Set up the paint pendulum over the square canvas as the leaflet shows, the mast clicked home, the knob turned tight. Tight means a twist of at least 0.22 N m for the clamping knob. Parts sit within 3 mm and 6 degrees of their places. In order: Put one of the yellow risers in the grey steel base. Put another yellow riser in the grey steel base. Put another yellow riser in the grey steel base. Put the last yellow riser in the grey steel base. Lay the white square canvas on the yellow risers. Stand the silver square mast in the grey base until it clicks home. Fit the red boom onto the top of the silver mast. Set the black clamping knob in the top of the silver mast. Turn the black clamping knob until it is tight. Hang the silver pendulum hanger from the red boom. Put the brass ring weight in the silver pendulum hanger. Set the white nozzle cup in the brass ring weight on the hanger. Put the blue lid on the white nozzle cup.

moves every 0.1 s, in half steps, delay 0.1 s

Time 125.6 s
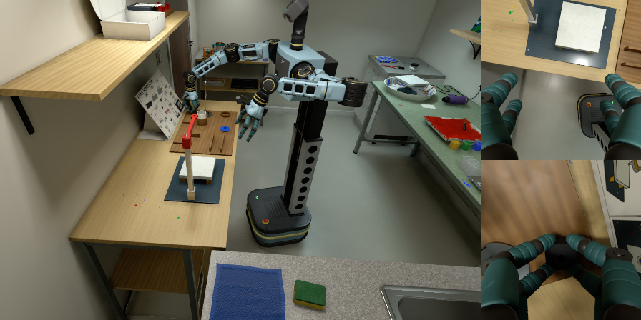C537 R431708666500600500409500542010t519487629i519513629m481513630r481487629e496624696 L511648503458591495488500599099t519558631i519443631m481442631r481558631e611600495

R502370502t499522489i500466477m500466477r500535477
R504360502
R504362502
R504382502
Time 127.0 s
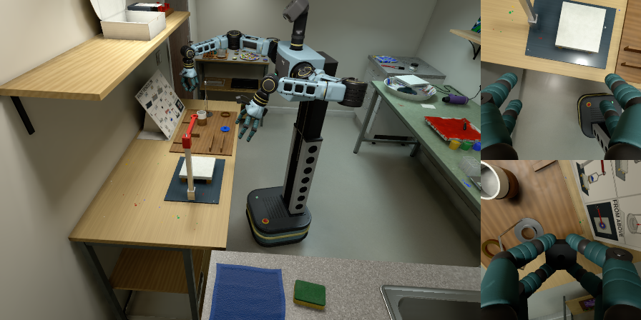C537 R431675666500600500409500542010t519488629i519513629m481513629r481488629e498609702 L511648503458591495488500599099t519558631i519443631m481442631r481558631e611601495

B505513512
B508524521
B510533529
B513542537
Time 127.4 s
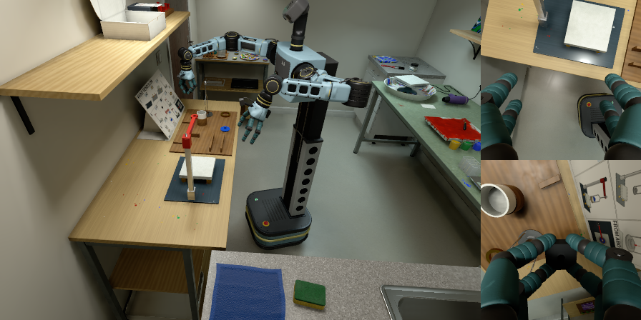C537 R427676650500600499407500537010t519488629i519513629m481513629r481488629e492609688 L516648491459591492483501598099t519558631i519443631m481442631r481558631e616601487

B516550543
B517556548
B518560552
R504498502 B519563556
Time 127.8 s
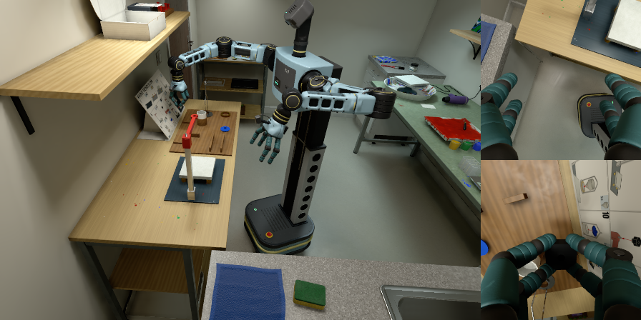C537 R423675603500600500403500524010t519488629i519513629m481513629r481488629e483609651 L533648457460591487469501595099t519558631i519443631m481442631r481558631e633601469

B519565557
B519565557
B519563555
B518559552
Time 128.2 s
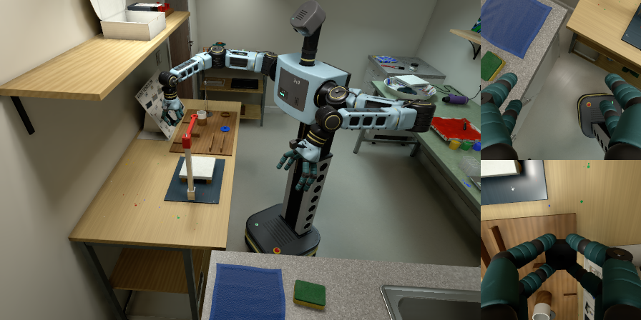C537 R427675547500600500400500508010t519488629i519513629m481513629r481488629e477609604 L560648422463591480454500589099t519558631i519443631m481442631r481558631e655600450

B516555548
B515548542
B513541536
B510532528
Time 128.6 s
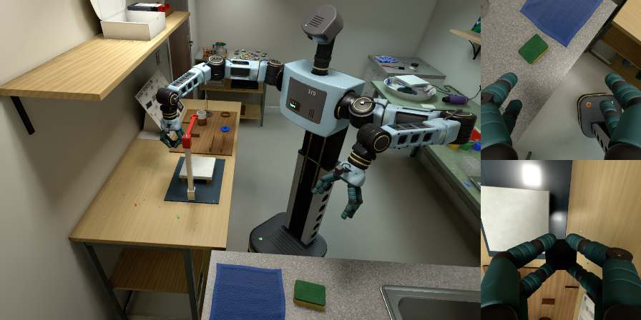C537 R436675505500600500400500495010t519488629i519513629m481513629r481488629e479609569 L584649398465591476443500582099t519558631i519443631m481442631r481558631e675600438

B507523520
B504512511
Rt499521489i501465477m501466477r501534477
hold
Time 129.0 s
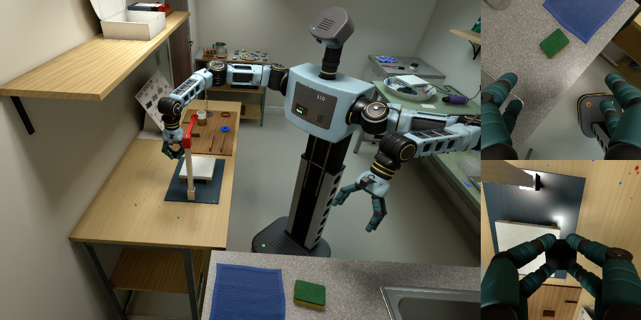C537 R440675492500600500400500491010t519488629i519513629m481513629r481488629e480609558 L592649391466591475440500580099t519558631i519443631m481442631r481558631e681601435

hold
hold
Ri501465477m501466477r501535477
Ri501465477m501466477r501535477
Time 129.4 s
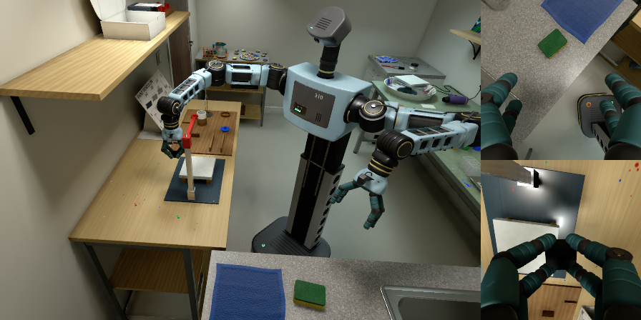C537 R440675493500600500400500491010t519487629i519513629m481513629r481488629e480609558 L591648392466591474440500580099t519558631i519443631m481442631r481558631e681601435

Ri501465477m501466477r501535477
Ri501465476m501466476r501535476
Ri501465476m501466476r501535476
Ri501465477m501466477r501535477
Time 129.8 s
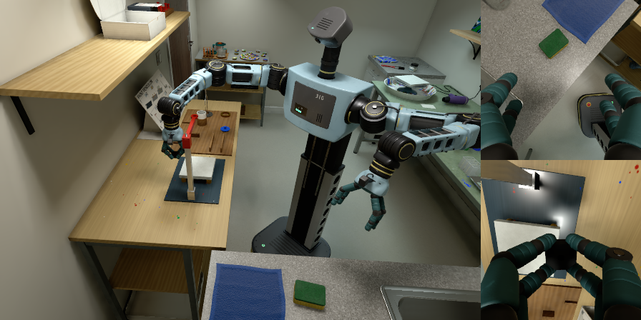C537 R440675493500600500400500491010t519487629i519513629m481513629r481488629e480609558 L591648392466591474440500580099t519558631i519443631m481442631r481558631e681601435

Ri501465477m501466477r501535477
Ri501465477m501466477r501535477
Ri501465477m501466477r501535477
Ri501465477m501466477r501535477
